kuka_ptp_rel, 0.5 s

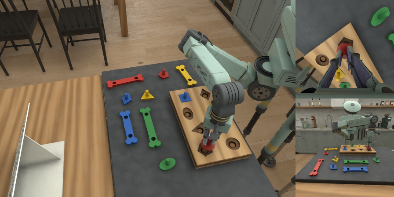R joints 9 114 -67 116 -59 99 34, 434 317 97, 1 0 -100, 99 -16 1, 14. Torso joints 455. Base. Camera 555 788 822, 15 -64 -75, -98 -22 -1

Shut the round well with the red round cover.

PTP_REL {A1 -3.13, A2 -0.60, A3 7.23, A4 11.86, A5 5.37, A6 -1.21, A7 16.43}
GRIP(8.0)
SET_torso({t1 0.9})
